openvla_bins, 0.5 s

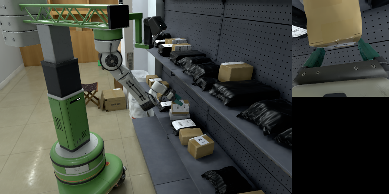R 275 32 1611, 82 52 23, 3 -43 90, 94. Camera 867, 0 -90 -43

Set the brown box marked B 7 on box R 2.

77 69 118 136 134 107 255
